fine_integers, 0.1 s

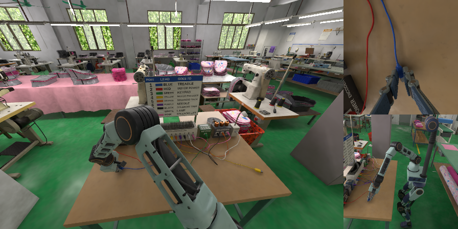R 483 420 33, 35 1 -94, -94 1 -35, 14. Base. Head -6 32. Camera 8 126 721, 84 -9 -53, -10 -99 0
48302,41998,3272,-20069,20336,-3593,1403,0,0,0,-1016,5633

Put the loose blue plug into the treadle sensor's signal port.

47741,41867,2860,-19174,19559,-5062,930,2,1,0,-1010,5614
